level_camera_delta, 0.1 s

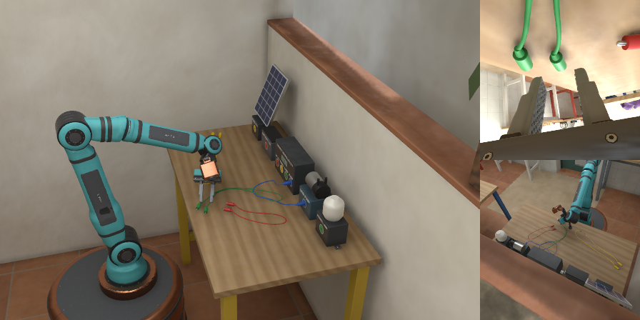R -142 1204 1676, -5 71 -70, 100 1 -6, 31. Camera 1248, 0 52 85, 100 0 0

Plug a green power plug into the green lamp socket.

R499525484500497499500
